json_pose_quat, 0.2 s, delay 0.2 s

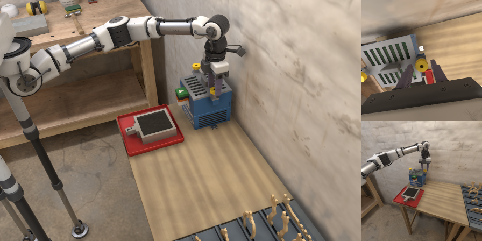R 866 -37 185, -2 0 -100, 21 -98 0, 46. Base. Camera 653 -978 865, 7 76 -65, 99 -14 -6
{"arm": {"position": [0.866, -0.037, 0.185], "rotation": [0.000, 0.994, 0.107, -0.008], "gripper": 0.046}, "base": [0.000, 0.000, 0.000]}

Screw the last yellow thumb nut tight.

{"arm": {"position": [0.833, -0.036, 0.241], "rotation": [0.001, 0.993, 0.119, -0.007], "gripper": 0.070}}
